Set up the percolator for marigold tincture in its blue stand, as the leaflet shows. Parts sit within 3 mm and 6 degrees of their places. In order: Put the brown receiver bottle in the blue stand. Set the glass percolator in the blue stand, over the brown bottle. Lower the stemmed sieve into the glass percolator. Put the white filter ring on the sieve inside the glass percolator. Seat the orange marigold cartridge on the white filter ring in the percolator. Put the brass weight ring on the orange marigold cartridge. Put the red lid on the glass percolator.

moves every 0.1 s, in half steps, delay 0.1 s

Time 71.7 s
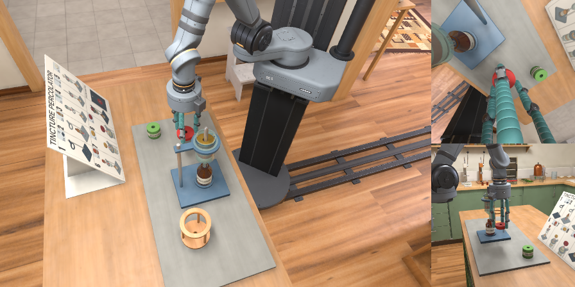C552 R481687405500600500407500465057e504565428

R519400467
R519400467
R519396465
R521400463
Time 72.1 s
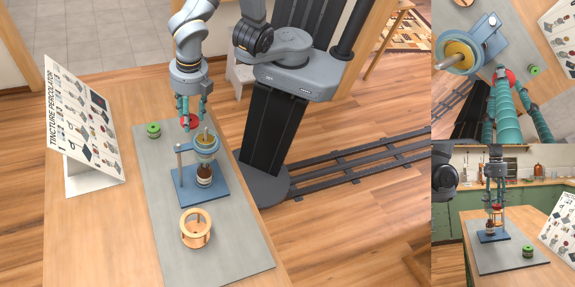C552 R485664398500600500407500464057e517558435

R526404459
R530412449
R534422441
R536456437
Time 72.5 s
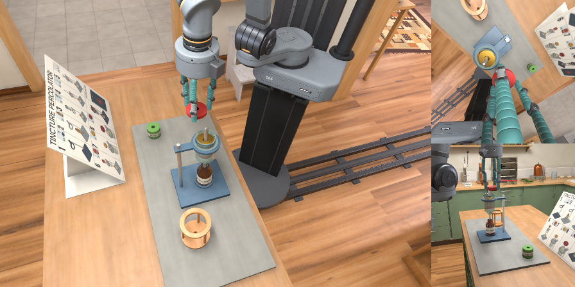C552 R491643388500600500406500465057e524556436

R532490441
R524508455
R515514471
R507510486
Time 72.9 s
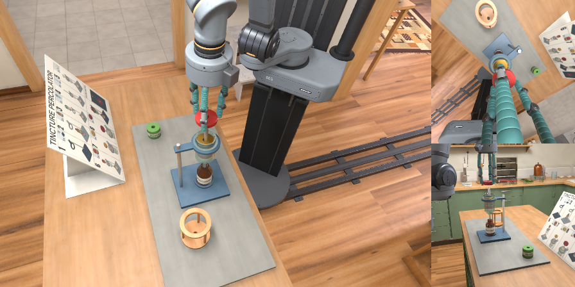C552 R497641377500600501406501465057e526557428

hold
hold
R500500500
hold
hold
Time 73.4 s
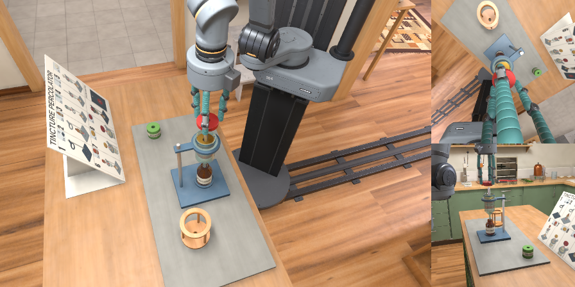C552 R498642376500600501406501465057e526557426

R498508500
R496514500
R496520500
R498524500
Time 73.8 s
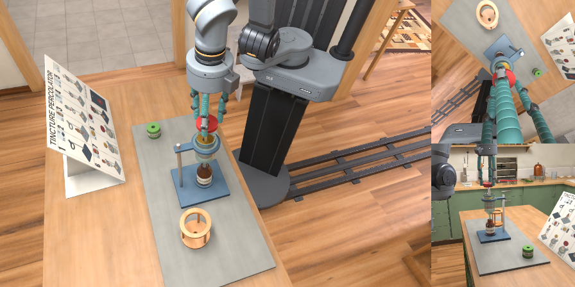C552 R497644376500600501406500465057e526558426

R502530500
R502536500
R500534500
R500528500
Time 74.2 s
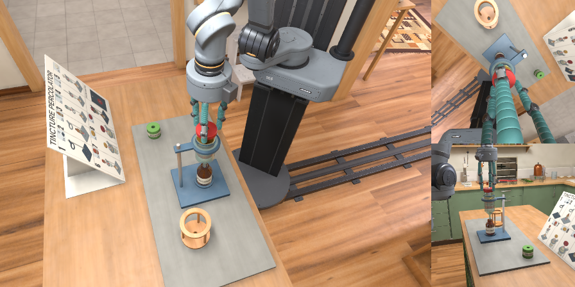C552 R497651376500600501407501465057e525558425

R500520500
R500514500
hold
R500502500
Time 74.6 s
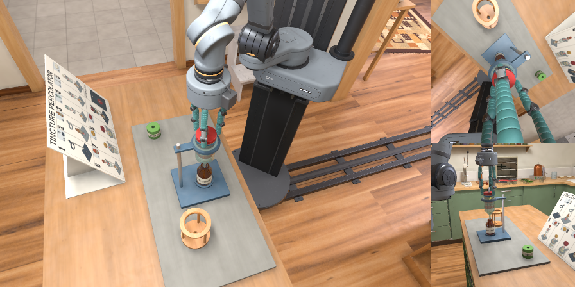C552 R497655376500600501407501464057e524559423

hold
hold
R500500500500500500521
hold
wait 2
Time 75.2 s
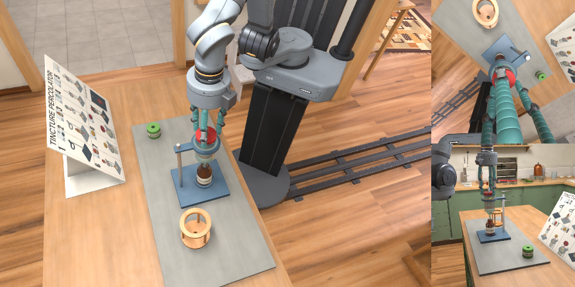C552 R497655376500600500407500465060e524559423

hold
hold
R500492500500500500540
R500480500500500500540
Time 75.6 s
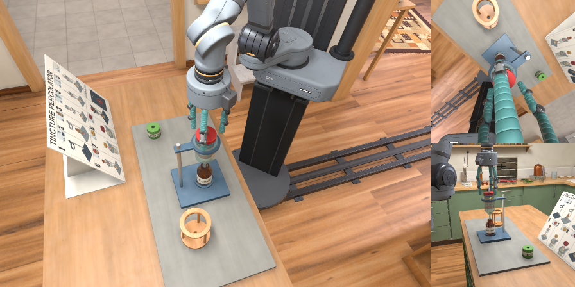C552 R497655376500600500407500465078e524559423

R500464500500500500540
R502450502500500500540
R510446512
R525452533
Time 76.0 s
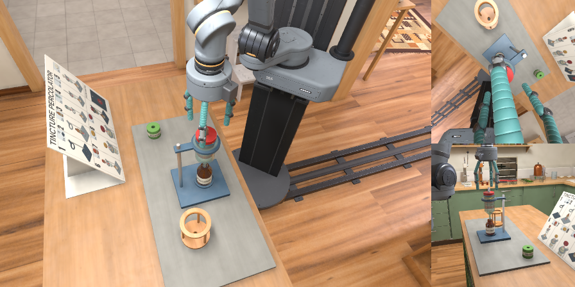C552 R497648376500600500406500465105e525558426

R538460552
R547466566e529486573
R542476562
R528486543
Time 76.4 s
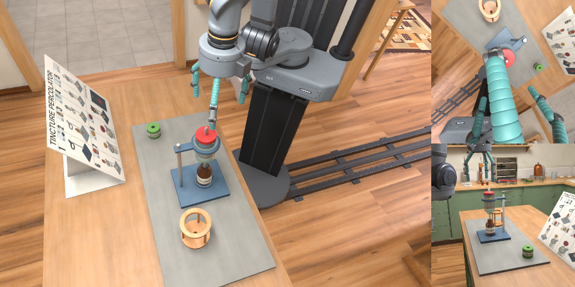C552 R505638386500600500407500464128e532555438

R517494521
R506498506
hold
hold
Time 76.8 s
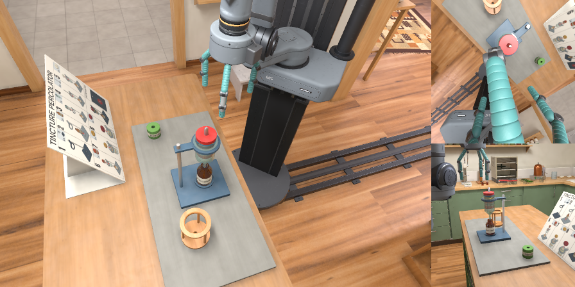C552 R509636392500600500407500464128e535554445

hold
hold
hold
hold
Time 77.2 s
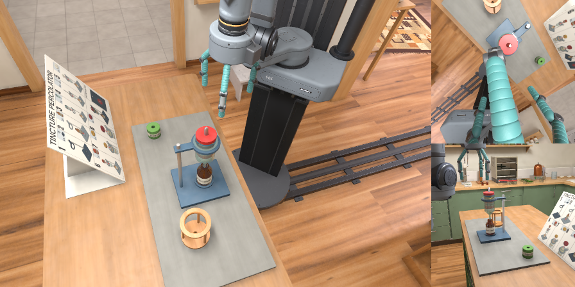C552 R509636392500600500406500465128e534554445

hold
hold
hold
hold
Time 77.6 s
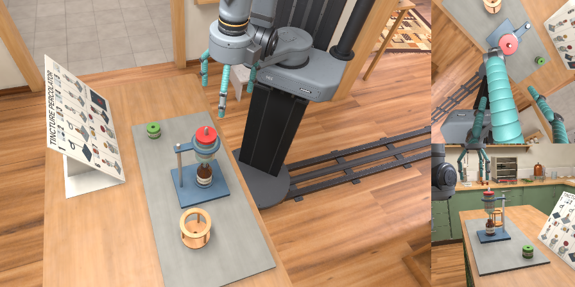C552 R509636392500600500406500465128e534554445

hold
hold
hold
hold
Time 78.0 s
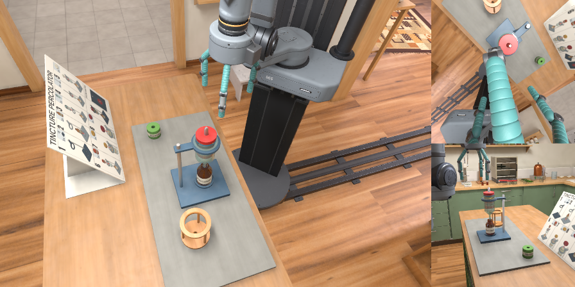C552 R509636392500600500406500465128e534554445

done
